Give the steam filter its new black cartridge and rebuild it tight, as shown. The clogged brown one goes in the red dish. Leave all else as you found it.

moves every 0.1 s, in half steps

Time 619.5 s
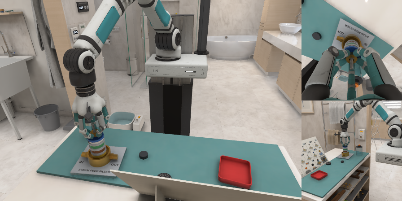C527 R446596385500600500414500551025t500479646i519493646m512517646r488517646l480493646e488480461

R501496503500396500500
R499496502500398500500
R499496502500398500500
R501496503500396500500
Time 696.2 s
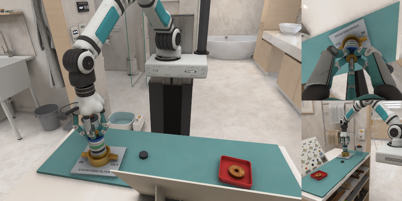C527 R445597385500600500484500599032t500476646i523493646m514519646r485519646l478492646e488480461

R501498503500402500500m504505500r496506499l493498500
R501498503500400500500m502504501r498504500l495499501
R501498503500400500500
R499498502500400500500t500499500
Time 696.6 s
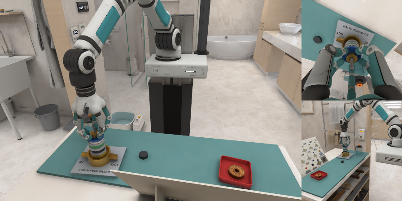C527 R446596385500600501420499560042t500472646i527492646m517523647r483524646l472491647e488480461

R499498502500400500500
R499500502500400500500l501500500
R501500503501400498500
R501498503501398498500
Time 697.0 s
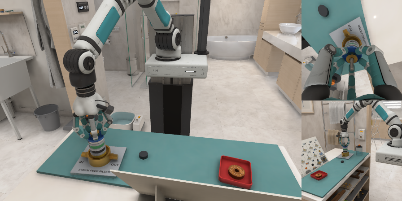C527 R446597385500600501401500486042t500471646i527492646m517523647r483524646l472491647e488480461

R499498502498398499500
R499498502498400499500
R499498502500400500500
R499498502500400500500
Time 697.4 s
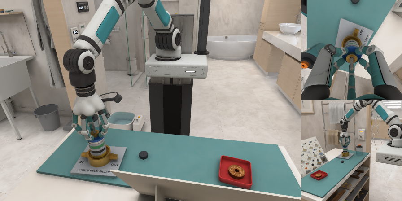C527 R446597385500600500439500420042t500471646i527492646m517523647r483524646l473491647e488480461

R501498503500400500500
R501498503500400500500
R501498503500400500500
R499498502500400500500
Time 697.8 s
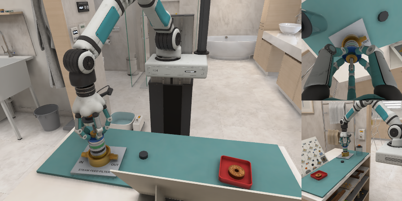C527 R446597385500600500512500401042t500471646i527492646m517523647r483524646l473491647e488480461

R499498502500400500500
R499498502500400500500
R501498503500398500500
R501498503500398500500
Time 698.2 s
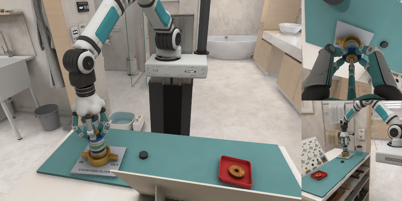C527 R446597385500600500579500438042t500471646i527492646m517523647r483524646l473491647e488480461

R499498502500400500500
R499498502500400500500
R501498503498400499500
R501498503498400499500
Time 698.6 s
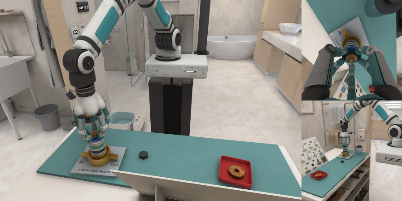C527 R446597385501600500599499511042t500471646i527492646m517523647r483524646l473491647e488480461

R499498502500400500500
R499498502500406500500
R501498503500442500500
hold
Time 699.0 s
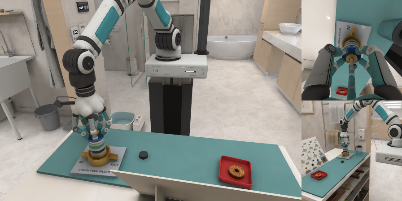C527 R446597385500600500580499560042t500471646i527492646m517523647r483524646l473491647e488480461

hold
R499498502
Rt500501500i499500500m499498500r501499500l501501500
Rt500505500i496501500m497495500r503496500l505502500
Rt500508500r505494500
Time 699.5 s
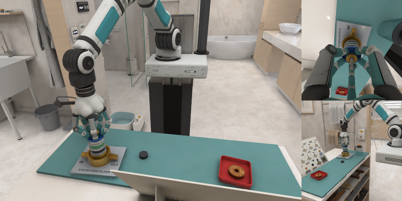C527 R446597385500600500579499561036t500474647i525492646m515521647r484522647l475492647e488480461

R499498502500502500500t500505500i496501500m497495500r503496500l505501500
Rt500505500i496501500m496495500r503496500l505501500
R501498503500502500500t500501500i496501500r503496500l505502500
Ri496501500m499499499r500499500l501500500
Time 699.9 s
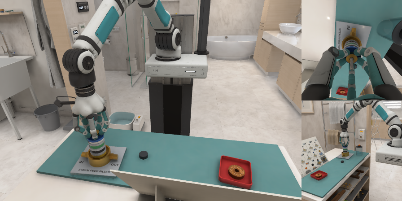C527 R446596385500600501580499560028t500478647i522493647m513518648r487518647l479493648e488480461

R501500503498502499500t500506497i493502497m494492495r505494496l508503496
R499500502498510499500t500512494i486505492m489486490r509487491l516505491
R499498502500546500500t500516491i481507488m486482487r512483488l521507487
R499498502500584500500t500515492
